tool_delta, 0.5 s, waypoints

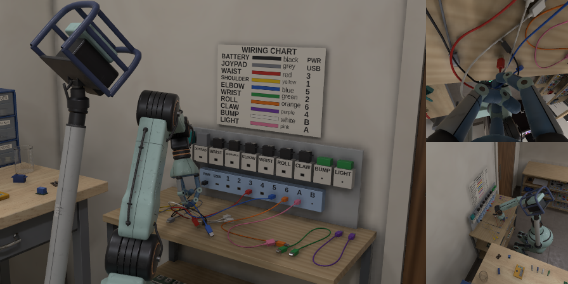R -71 568 1603, 16 95 -25, 53 -30 -79, 12, tips 0 28 101, 6 2 145, -7 3 145. Base. Camera 652, 0 22 98, 100 -1 0

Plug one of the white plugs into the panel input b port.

R493462520501505484496t500500502i497500499m503499498 B500500500
